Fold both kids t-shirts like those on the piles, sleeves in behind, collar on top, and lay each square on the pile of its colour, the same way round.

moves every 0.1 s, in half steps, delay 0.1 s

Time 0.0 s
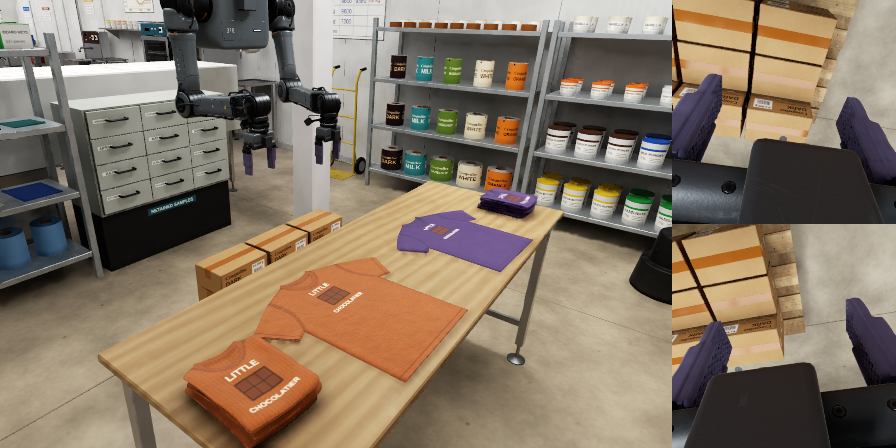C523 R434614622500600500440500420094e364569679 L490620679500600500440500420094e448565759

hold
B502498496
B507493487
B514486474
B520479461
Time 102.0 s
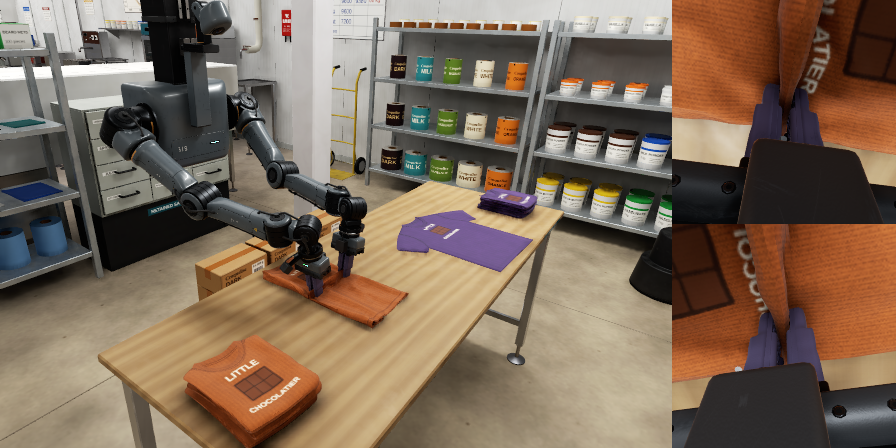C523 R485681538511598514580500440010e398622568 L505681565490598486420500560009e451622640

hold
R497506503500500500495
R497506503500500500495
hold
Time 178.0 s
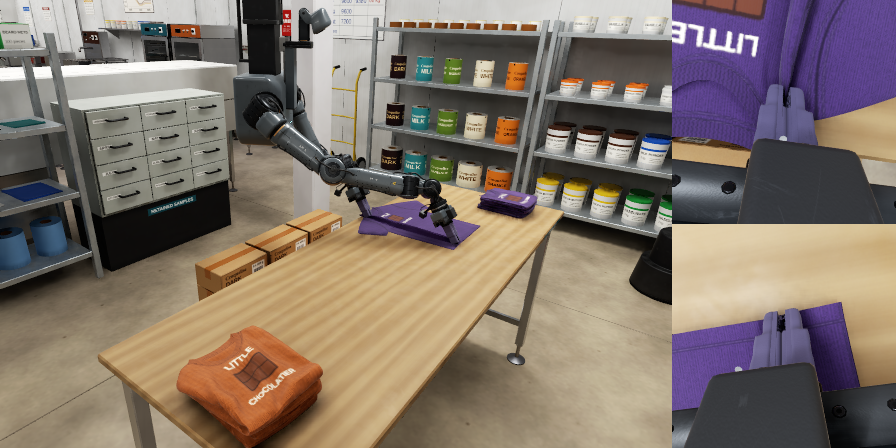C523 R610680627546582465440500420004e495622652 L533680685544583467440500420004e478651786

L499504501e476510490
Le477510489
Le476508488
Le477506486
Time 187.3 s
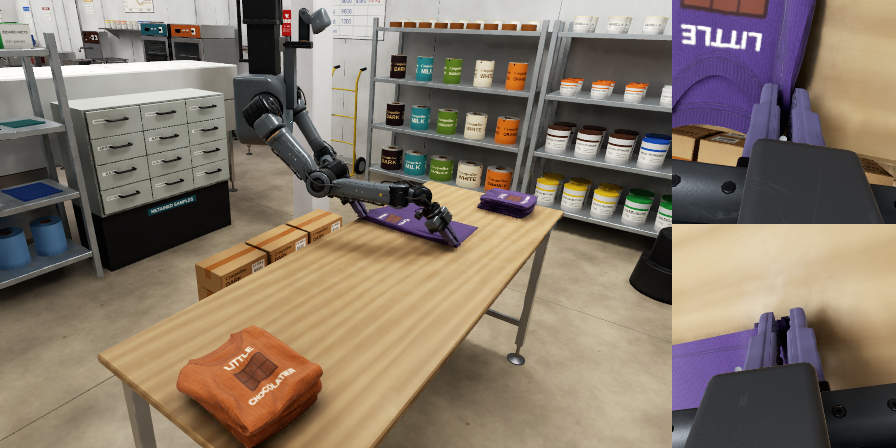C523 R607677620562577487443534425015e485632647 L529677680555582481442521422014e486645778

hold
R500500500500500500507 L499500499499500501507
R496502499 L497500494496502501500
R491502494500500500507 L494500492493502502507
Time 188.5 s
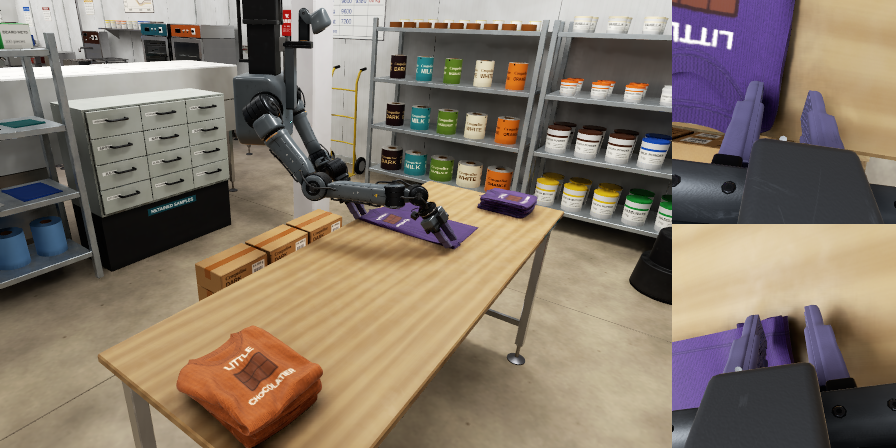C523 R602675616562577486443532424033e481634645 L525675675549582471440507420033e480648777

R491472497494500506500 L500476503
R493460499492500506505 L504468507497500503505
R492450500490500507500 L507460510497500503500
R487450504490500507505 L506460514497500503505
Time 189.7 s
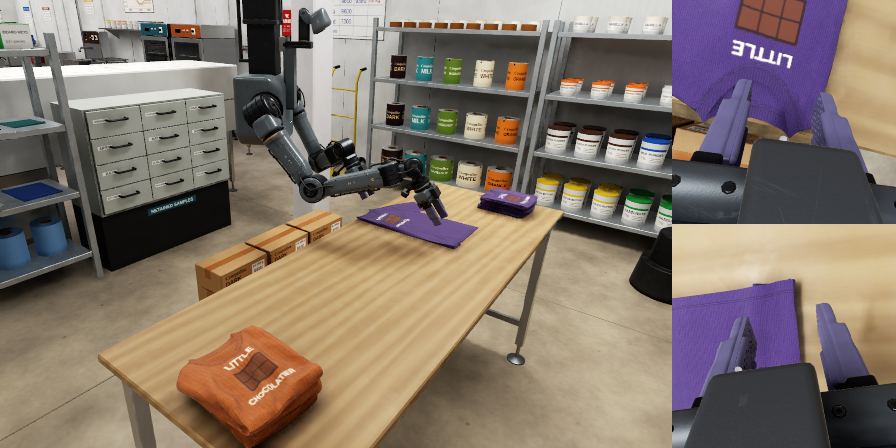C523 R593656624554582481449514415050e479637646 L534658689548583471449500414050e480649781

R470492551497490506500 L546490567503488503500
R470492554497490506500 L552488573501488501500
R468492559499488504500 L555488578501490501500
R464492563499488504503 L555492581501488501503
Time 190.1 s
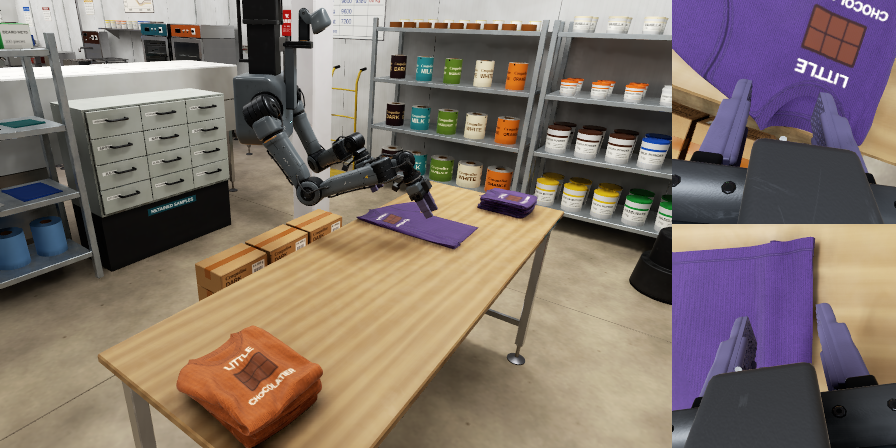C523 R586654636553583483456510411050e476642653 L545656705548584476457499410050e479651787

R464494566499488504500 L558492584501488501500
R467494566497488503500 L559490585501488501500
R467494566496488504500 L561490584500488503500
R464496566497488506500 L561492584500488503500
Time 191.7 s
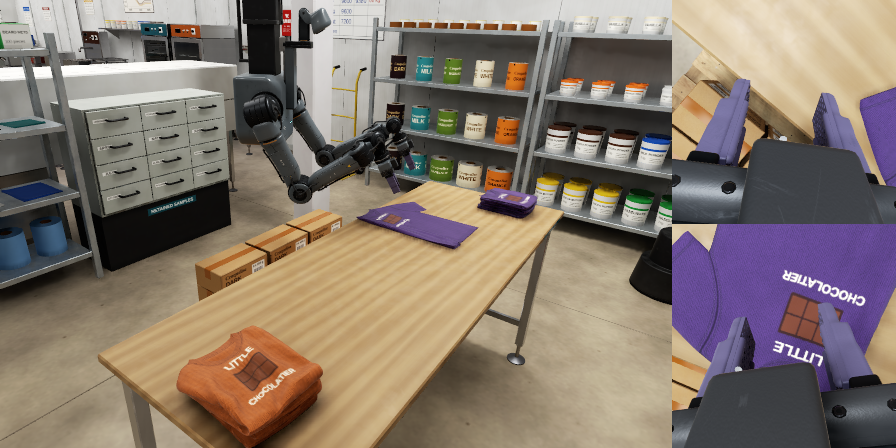C523 R560650685547588495489500401053e464651684 L589650767547588495490500401053e488646792

hold
hold
B500501498
B500504492
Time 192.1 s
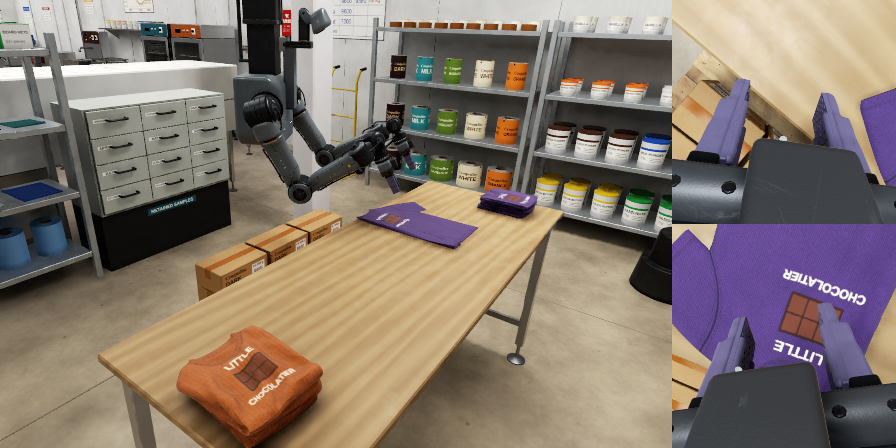C523 R560650685547588495489500401053e464651684 L589650767547588495490500401053e488646792

B500509483
B500513474
B500518465
B501522457
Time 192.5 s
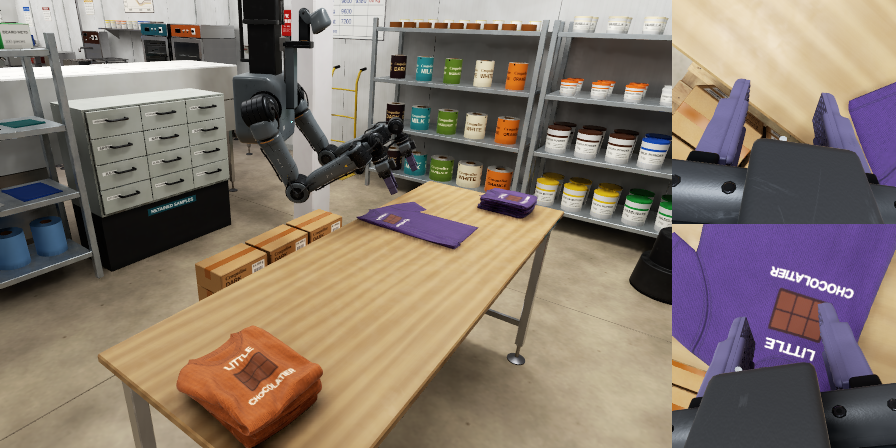C523 R558650682546588493484500401053e461651686 L591650762547588493485500401053e491646792

B501526450
B501529444
B502532438
R500500500 B502535432
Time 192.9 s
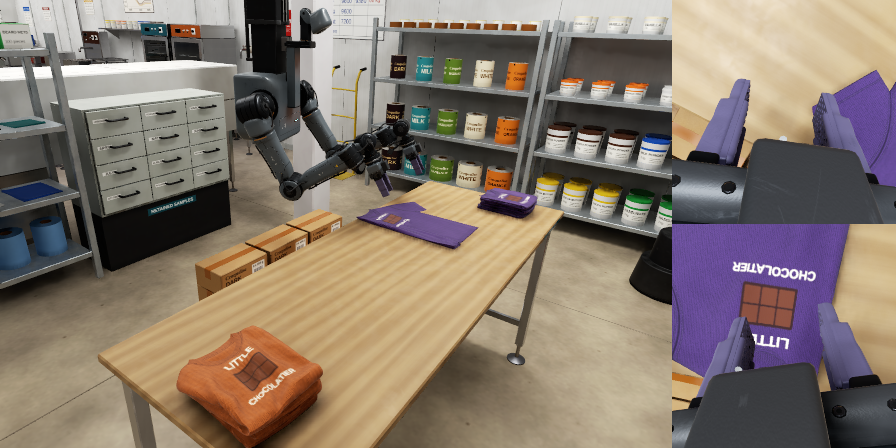C523 R549650672545588485467501406053e455651692 L596650746545588485468500405053e501646792

B502537428
B503538425
B503540422
B503540421
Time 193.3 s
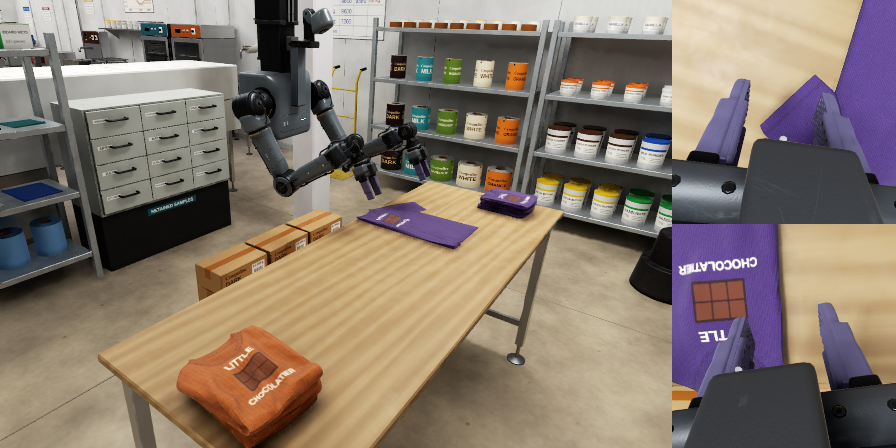C523 R535650662540588475447501415053e449651702 L597650723540588475447500415053e515646790

B503540421
B503540422
B503539424
B502538426
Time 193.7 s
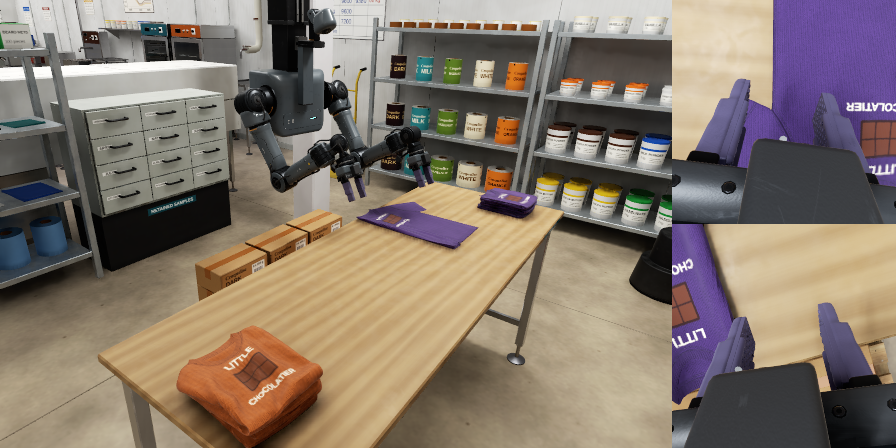C523 R520650655534588467430501429053e444651715 L594650701534588467430500429053e530646784

B502536429
B502534434
B502531440
B501527446
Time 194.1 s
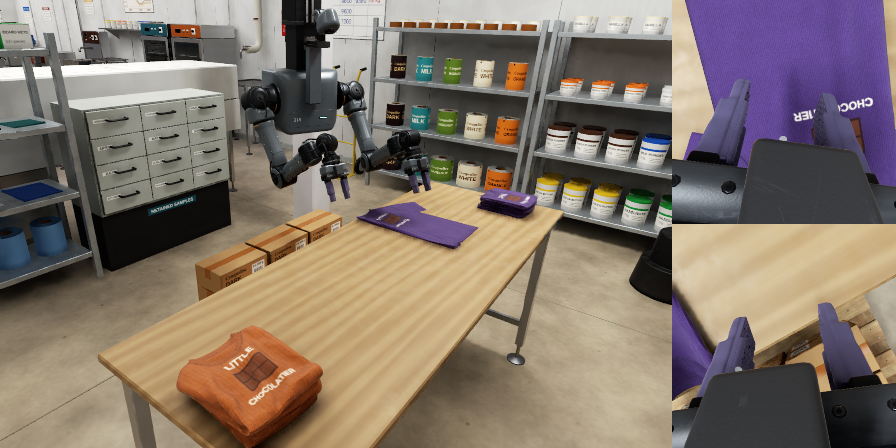C523 R502650652525588460414501448053e442651727 L585650679525588460415500448053e542646775

B501524453
B501520461
B500516469
B500512477
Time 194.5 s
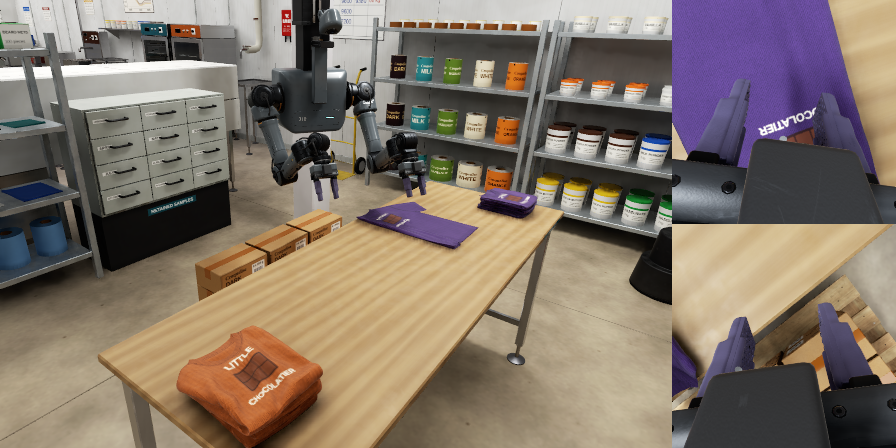C523 R491650652519588457408501461053e443651735 L577650667519588457408500460053e548646768

B500507486
hold
hold
hold
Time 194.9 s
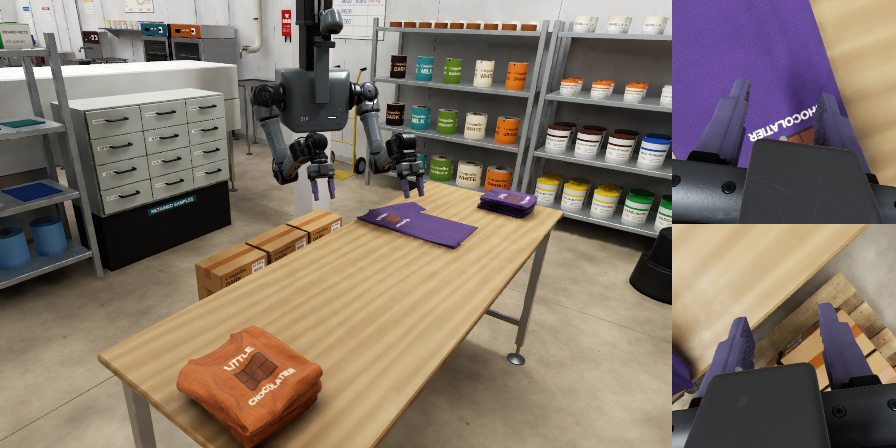C523 R488650652517588456407500464053e443651738 L575650664518588456407500463053e550646766

hold
hold
R513504513500496500500 L510504498499494499500
R524508524499490499500 L523508497499490499500
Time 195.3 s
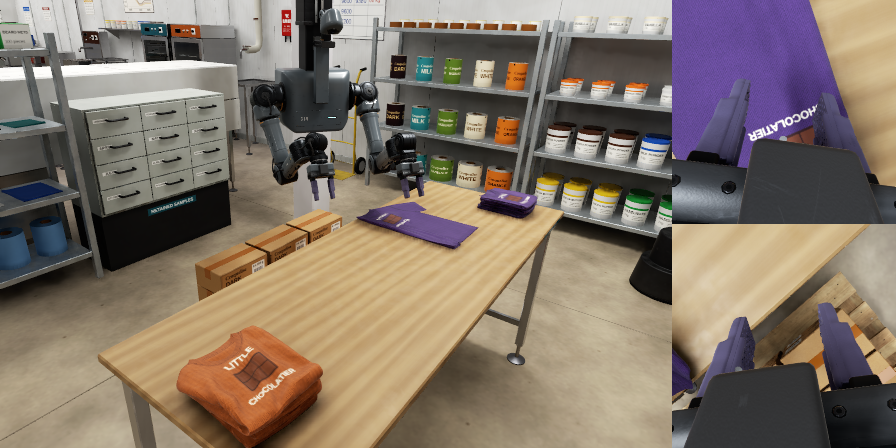C523 R489650653517588456407500463053e443651738 L575650664518588456407500463053e550646766

R534510531499488499500 L530508498499488499500
R537510533499490499500 L531508497499488499500
R540510536499490499500 L532510495499488499500
R542512538499488499500 L534510494497490497500
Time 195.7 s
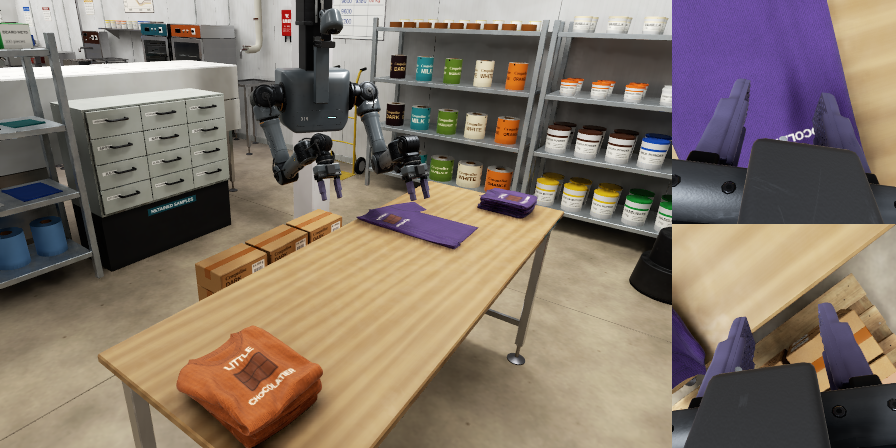C523 R495652659521588457410501457053e443652741 L581652664522587457411501455053e553645766

R546512542499488499500 L538512495497490497500
R547512543499490499500 L541512495497488500500
R549512544499490499500 L539510494497488500500
R550514546500488500500 L539510494497488497500
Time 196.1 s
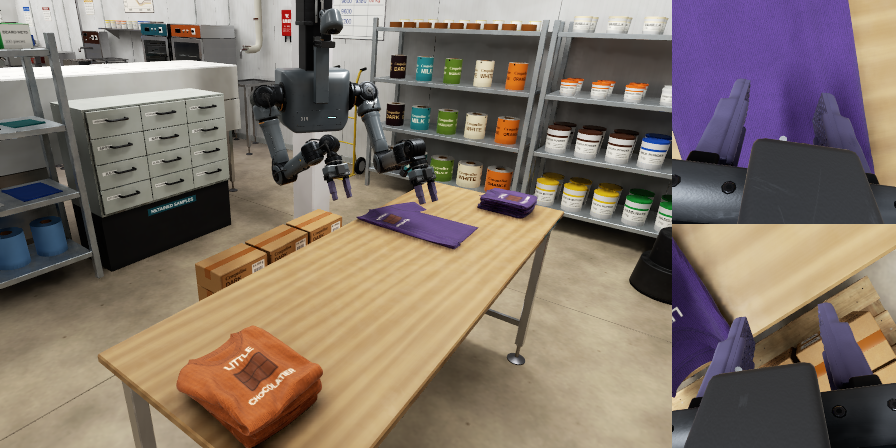C523 R506654668526587458414501449053e441653744 L589654663527586457415501448053e556644766

R552514547500488500500 L542512494497488497500
R553514549499488499500 L544514495499488499500
R552514547499488499500 L544514495499488499500
R552514547500490497500 L542512494497488497500
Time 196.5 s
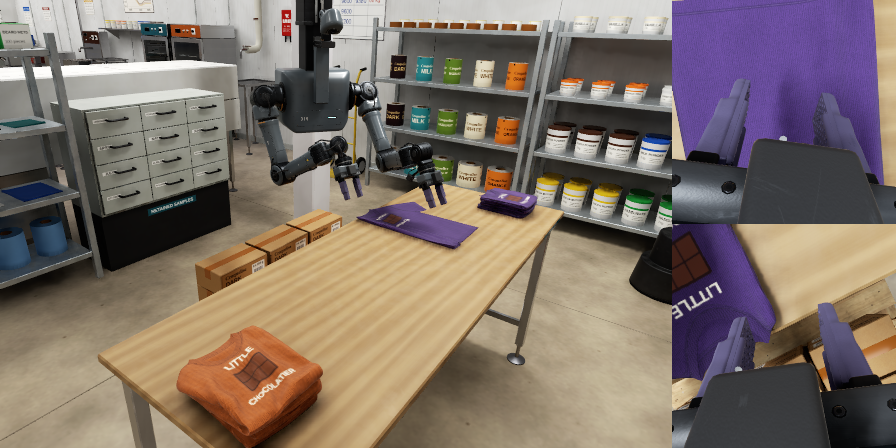C523 R519658680530586459419500441053e440654743 L600658661532585459421501439053e558642765

R552514547500490497500 L541512492499488499500
R550514546499488499500 L539514494499490499500
R550514543499488499500 L539514494497490497500
R547516543499490499500 L538516495497488497500
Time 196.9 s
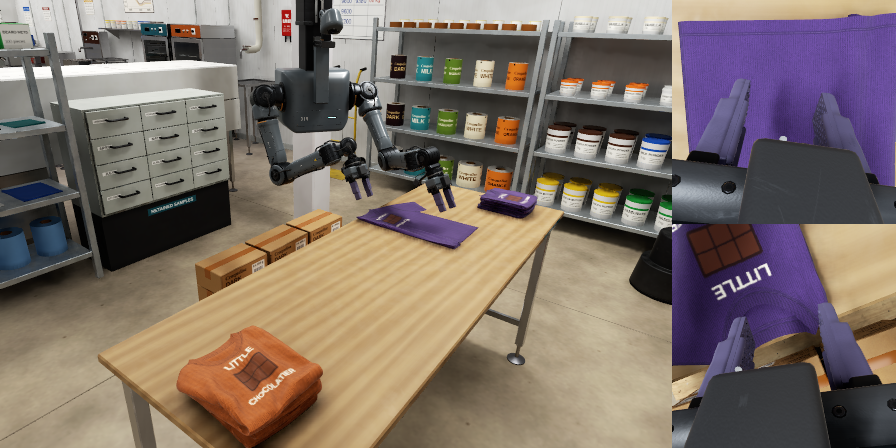C523 R530661690534585461424500435053e439653741 L609661659537584461426501433053e561640763

R546516542499490499500 L537516494499488499500
R543516539500488500500 L534514491499488499500
R539514535499488499500 L532514492496488499500
R537516533500488497500 L528516494496488499500
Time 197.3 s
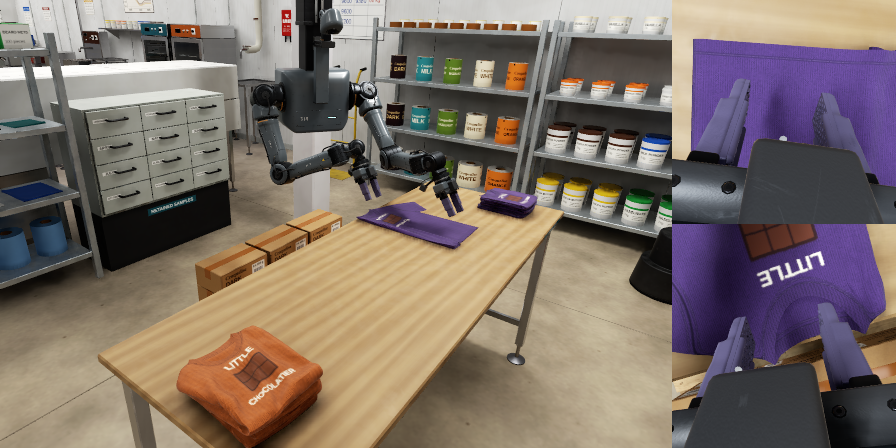C523 R540665699538585463430500428053e441651737 L617664657542583463433501426053e563637760

R530518529500488500500 L523516494499488499500
R529516525499488499500 L521516493499490499500
R524516521499490499500e505490480 L521516493499494499500
R520516517499490499500 L517518491
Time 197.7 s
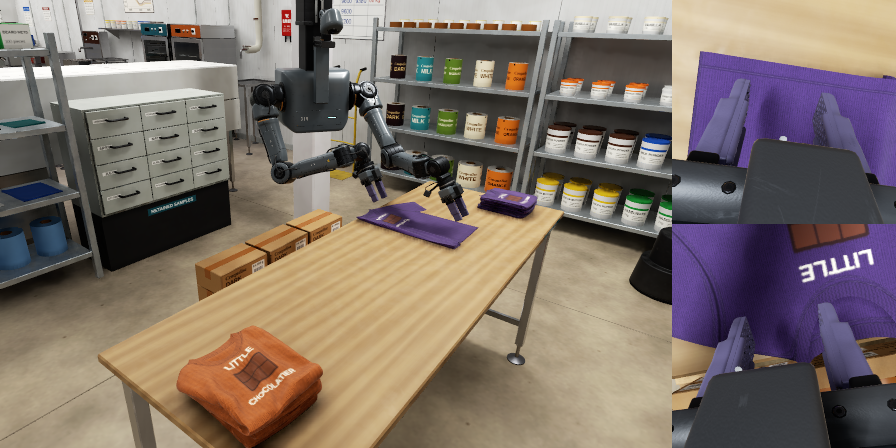C523 R547669705542584466437500423053e442650734 L622668656545582465439500421053e564634757

R517516514 L515520493
R511518511 L514522494
R510520510 L514522494
R510522507 L514522494
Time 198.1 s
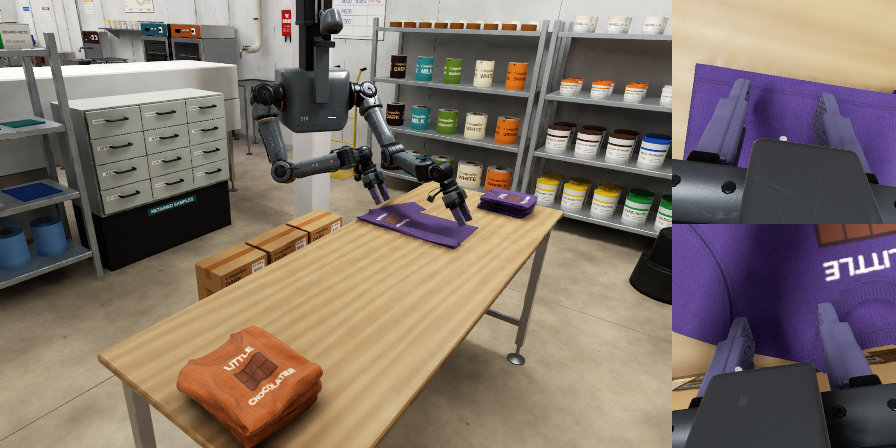C523 R551673708543584467439500421053e442648730 L626673654546582465440500420053e564632755

R509522506 L511522494
R507520507 L508520494
R506518506 L510518496
R504516504 L508514497
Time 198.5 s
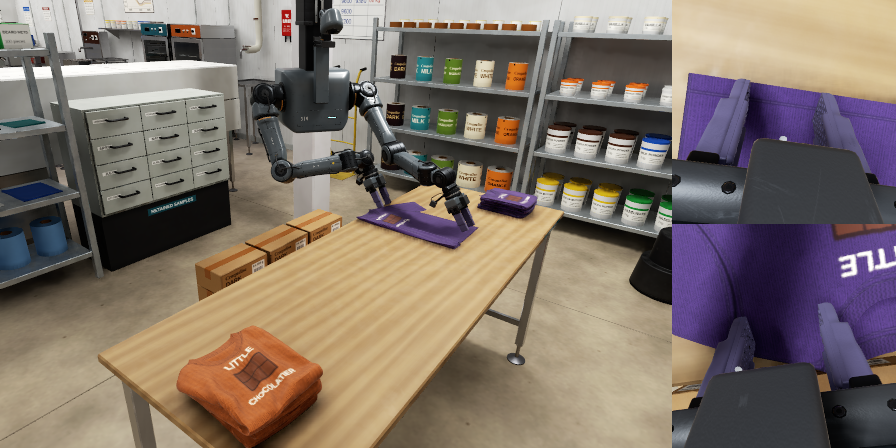C523 R553677709543584467439500421053e442646727 L628677653546582465439500420053e564630753

R503508503 L504508499
R501502501
hold
hold
hold
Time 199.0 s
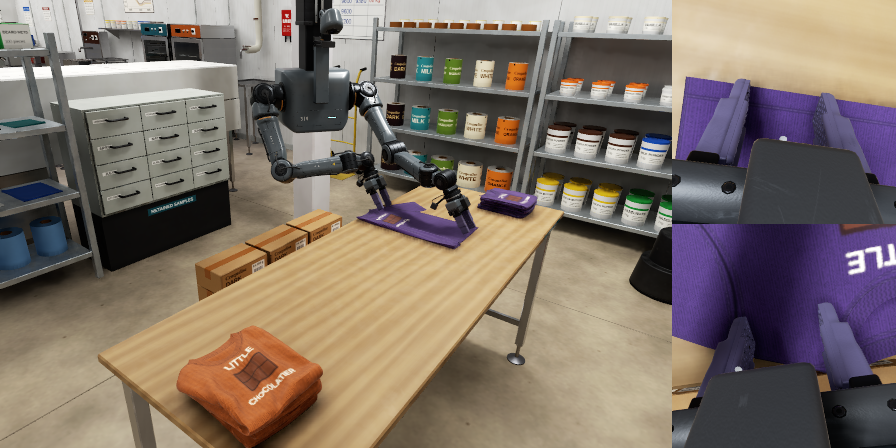C523 R553679710543584467439500421053e442646726 L629679653546582465439500420053e564629752

hold
L501498499
hold
L501500499
hold
L500500500
hold
R500502500 L500502500
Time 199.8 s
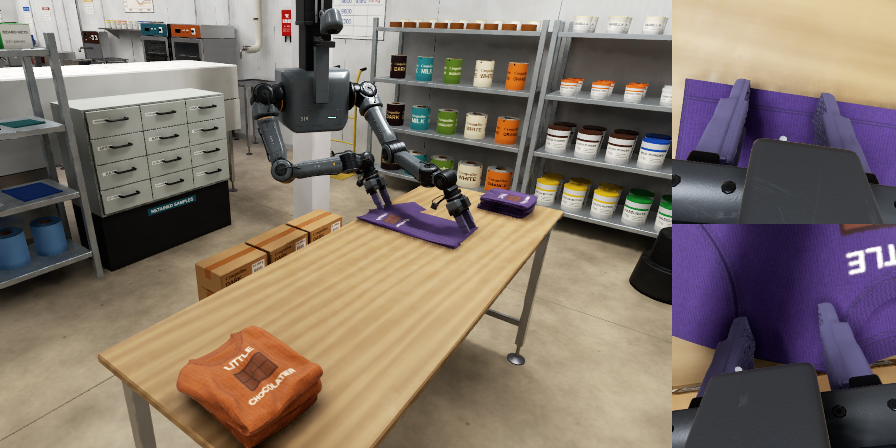C523 R553679710543584467439500420053e442646726 L630679653546582465440500420053e564629752

R500506500 L500506500
R500508500 L500508500
R500506500 L500506500
R499504499500500500494 L499504499500500500494
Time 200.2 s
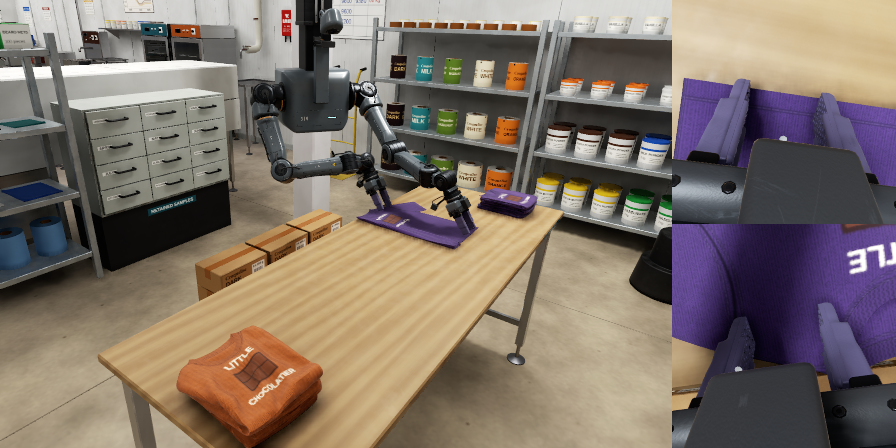C523 R553680710543584467439500421053e442646726 L630680652546582465440500420053e564628752

R497504497
R496504496500500500490 L497504497500500500490
R494504494 L496504496
R494504494501500501493 L494504497501500501493
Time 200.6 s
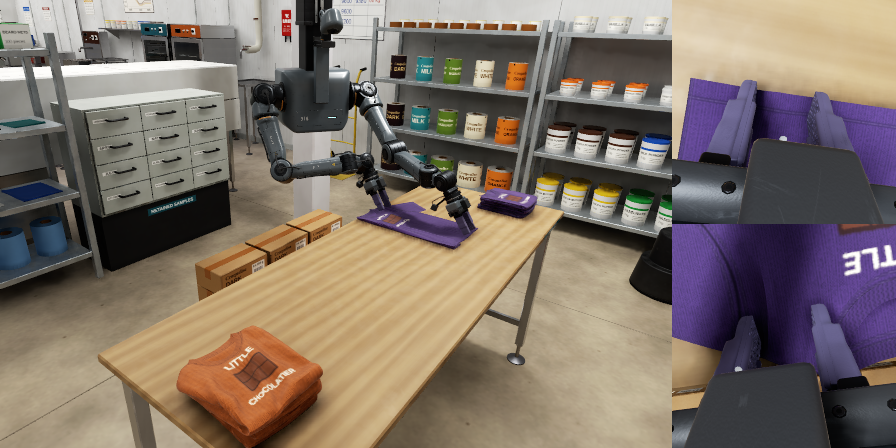C523 R553680709544584467439500421043e442646725 L629680652546582465440500420043e564628751

R494504494 L494504497
R496504496500500500495 L496504496500500500495
R494504494 L496504496
R494504494500500500495 L494504497500500500495
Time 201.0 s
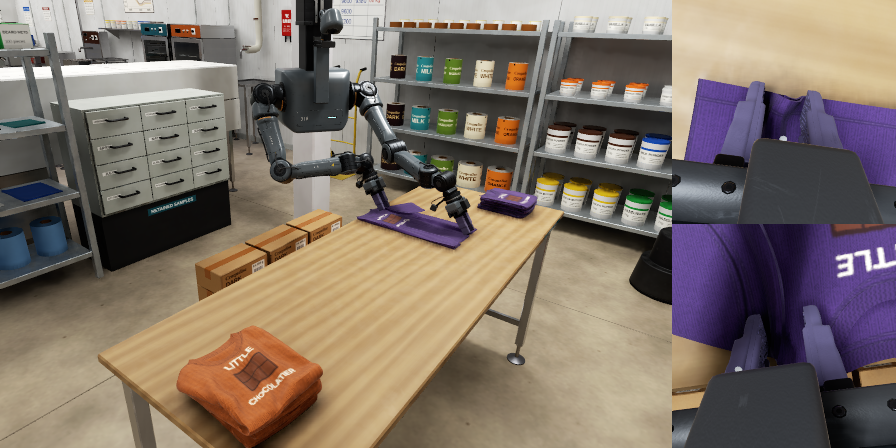C523 R552680708544584467439500420031e441646725 L629680651546582465440500420031e564627750

R494504494 L494504497
R493504496501500501495 L496504496501500501494
R493504496 L496504496
R496504496500500500494 L494504497500500500495
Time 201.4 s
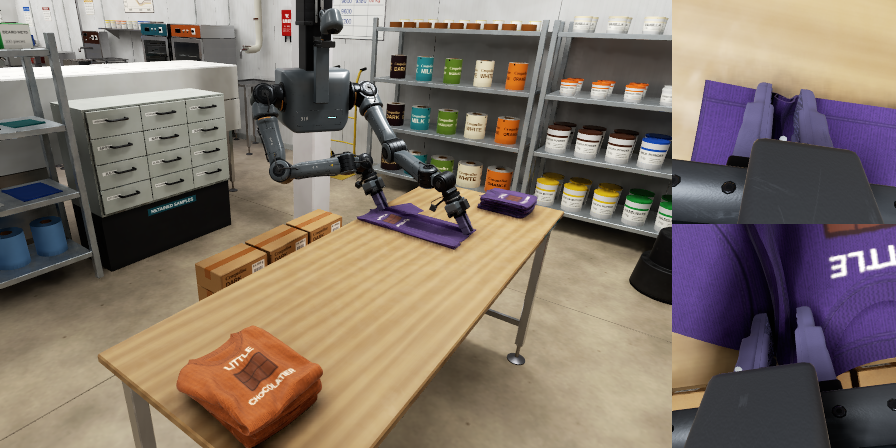C523 R552680707544584467440500420021e441646725 L628680650546582465440500420020e564626749

R494504494 L494504497
R493504496500500500495 L494504497500500500495
R493504496 L496504496
R494504497500500503497 L496504496500500500497
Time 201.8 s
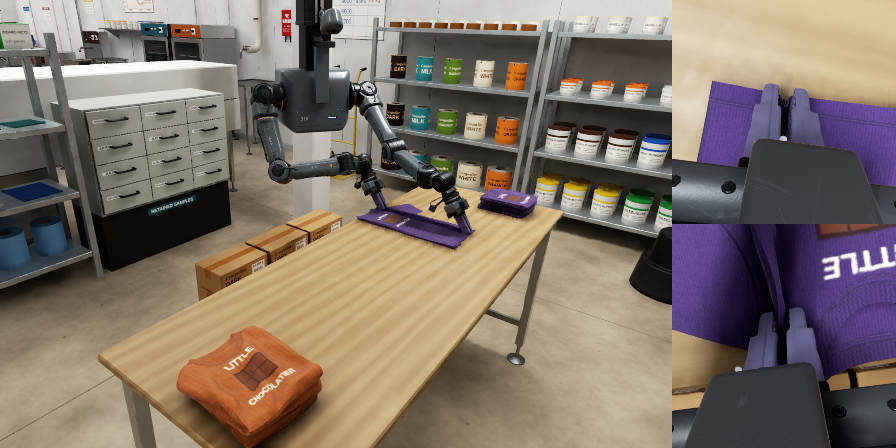C523 R551680706544584467440501420011e440646725 L627680649546582465440500420011e563626749

R496504496 L493504496
R494504497500500500495 L494504497501500501495
R493504496 L494504497
L494504497
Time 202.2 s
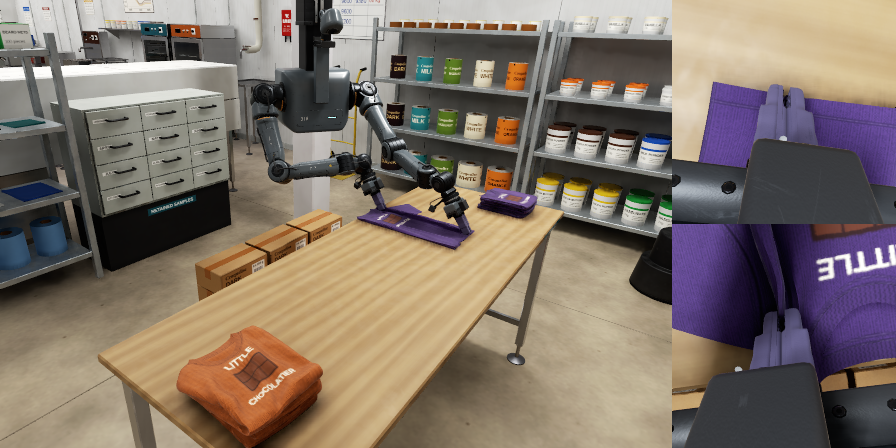C523 R550680705544584467440500420004e439647725 L627680648546582466440500420004e563625748

hold
hold
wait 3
Re497510514
Re493518530
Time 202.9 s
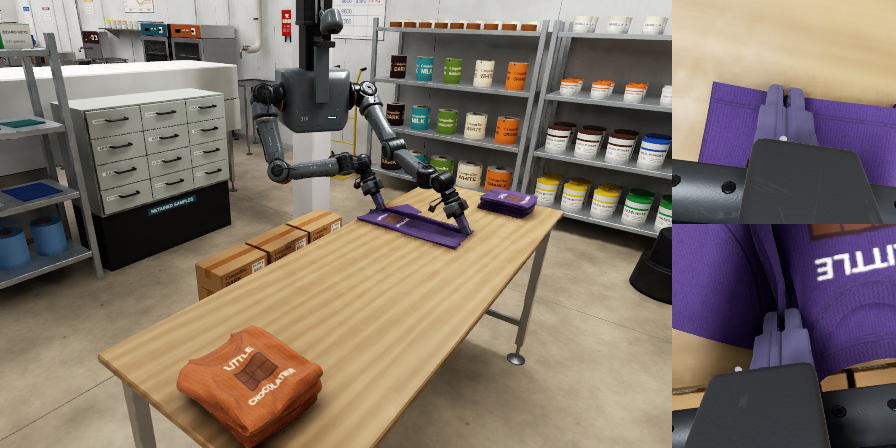C523 R550680705544584467440500420004e439647725 L626680648546582466440500420004e563624747

R497504500e494518535 L499504501
Re495516531
Re498514531
Re498512531
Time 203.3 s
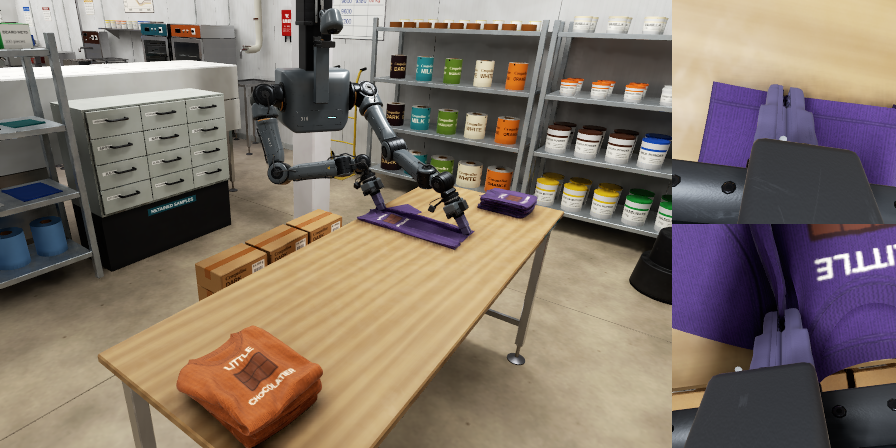C523 R550680705544584467440500420004e438651732 L626680648546582466440500420004e563624747

Re500510528
Re503508528
Re506508528
Re509506528
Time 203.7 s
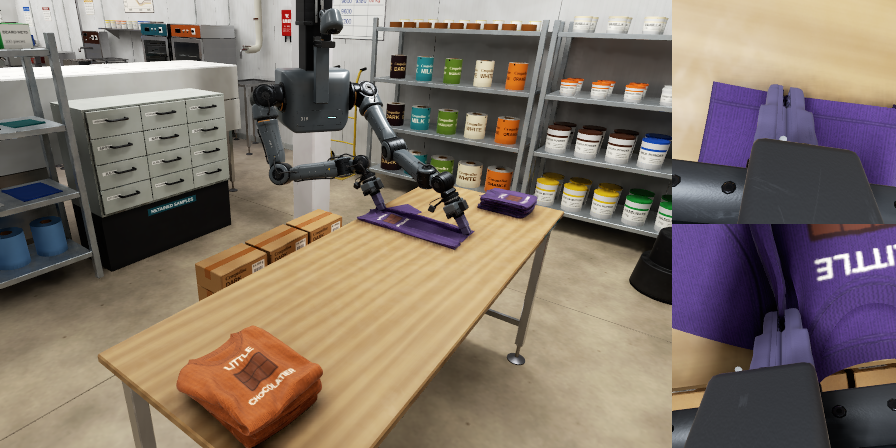C523 R550680705544584467440501420004e439653739 L626680648546582466440500420004e563624747

R497502500e512504525 L499502501
R496496499e507500513 L497496500
R494488497 L496486496
R494478494 L496478493
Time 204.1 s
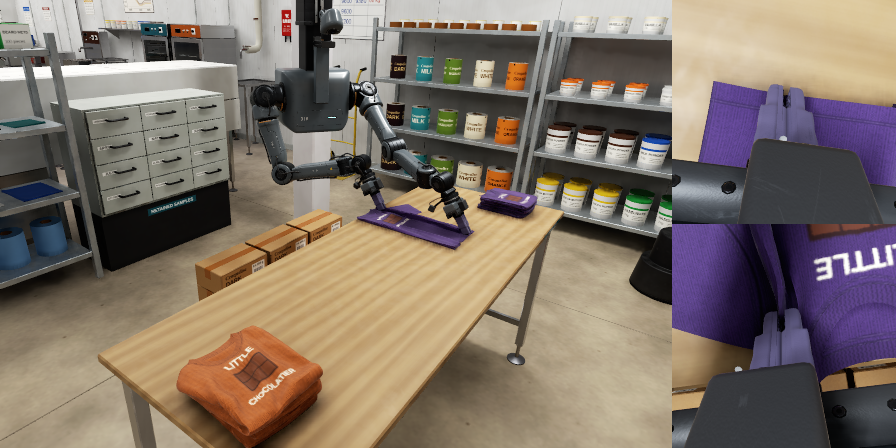C523 R550680705544584467440500420004e441654744 L626679648546582466440500420004e563624747

R494474492 L496474490
R494472489499500499500 L496474490499500499500
R491470486 L493474487497500497500
R484468482497500497500 L490472485497500497500
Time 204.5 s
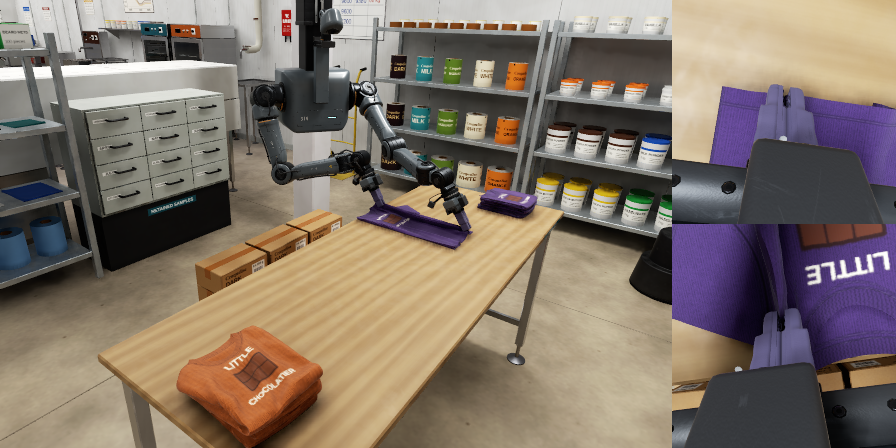C523 R548674703544583467440500420004e440653743 L625674646546582465440500420004e563623747

R481464476 L486470480497500497500
R480462472497500497500 L484470479497500497500
R478460471499500496500 L484470476499500496500
R475460468497500497500 L483470475499500496500
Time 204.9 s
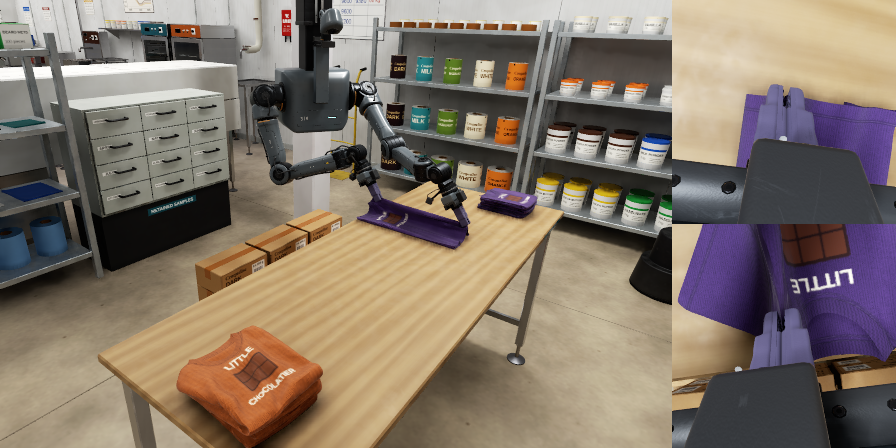C523 R544666698546582465440500420004e439653742 L622668642548580464440500420004e562622745

R474458464497500497500 L481468473496500496500
R473458462497500497500 L480468472
R473460465497502497500 L480468472497500497500
R473458462497502497500 L480470472497500497500
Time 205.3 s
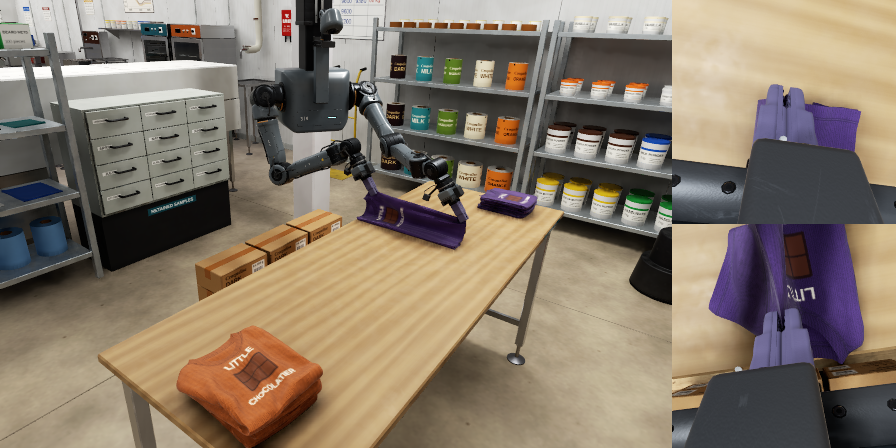C523 R539657691548580464440500420004e439654743 L618661636550578462440500420004e560617741

R473458462497500497500 L480472472497500497500
R473462465497500497500 L483472475499500496500
R475464468497500497500 L484474476499500496500
R477466469497500497500 L483476478497500497500
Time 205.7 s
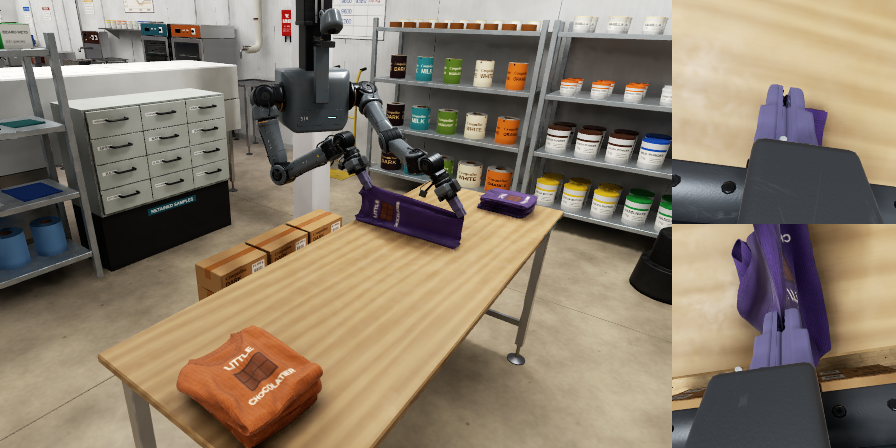C523 R532648683550578462440500420004e440654743 L613654630552576461440500420004e557611737

R480468472499500496500 L484478479497500497500
R483474475499500496500 L487480482497502497500
R487480482497500497500 L490484485497502497500
R493488490e498498490 L496492493
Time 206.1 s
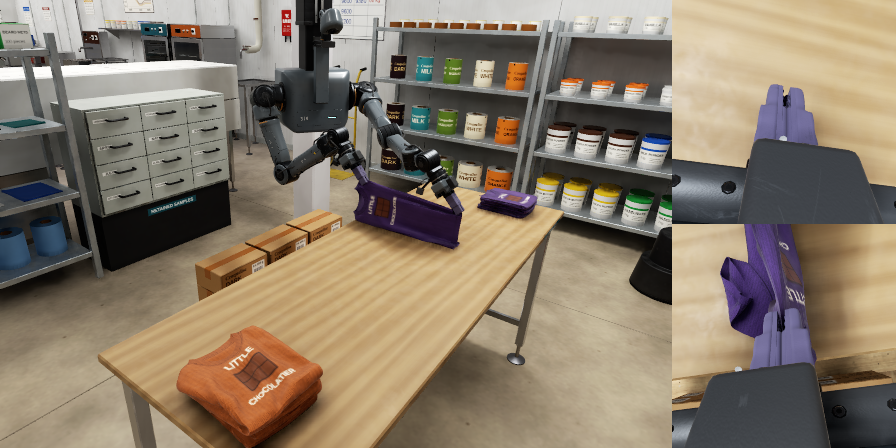C523 R528641676552576461440500420004e444653745 L610649626553574459439500420004e555606734

R497496497
hold
hold
hold
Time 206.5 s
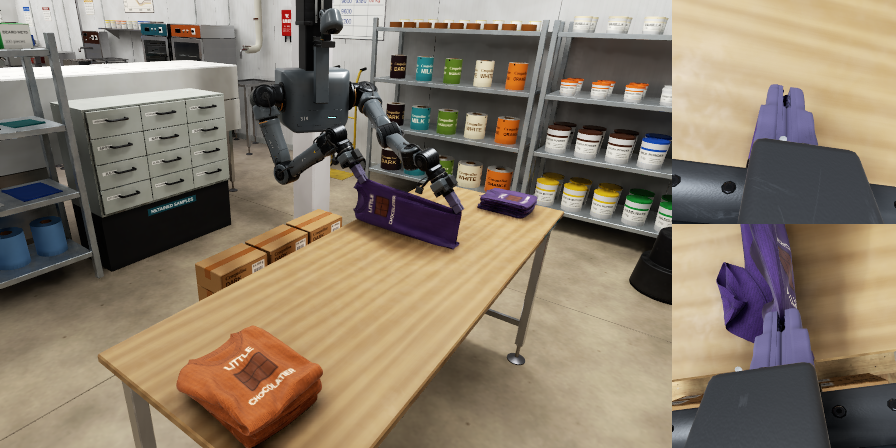C523 R527639675552575461440500420004e444652744 L609648625554573459439500421004e555605733

hold
hold
hold
hold
